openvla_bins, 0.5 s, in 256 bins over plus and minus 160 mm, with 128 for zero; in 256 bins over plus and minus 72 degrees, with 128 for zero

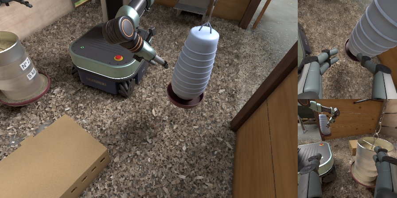R -667 -448 822, 67 69 -28, -71 47 -52, 126, tips 0 -75 146, 12 74 147, -12 74 147. L 43 -145 675, 56 23 80, 65 48 -59, 46, tips 0 32 146, 12 -31 146, -12 -31 146. Camera 825, 6 -65 -76

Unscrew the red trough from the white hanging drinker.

126 149 153 128 128 128 255 128 128 128 128 128 128 128 128 128 126 149 153 128 128 128 95 128 128 128 128 128 128 128 128 128
